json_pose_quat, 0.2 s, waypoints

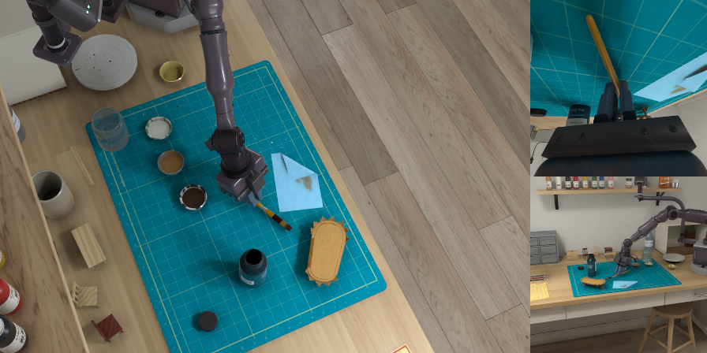R 394 -447 34, 33 -14 -94, 32 95 -3, 8. Camera 572 -948 1321, -12 39 -91, 93 36 3
{"arm": {"position": [0.394, -0.447, 0.034], "rotation": [0.175, 0.157, 0.971, -0.042], "gripper": 0.008}}

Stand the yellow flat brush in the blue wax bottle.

{"arm": {"position": [0.394, -0.450, 0.063], "rotation": [0.148, 0.106, 0.981, -0.074], "gripper": 0.000}}
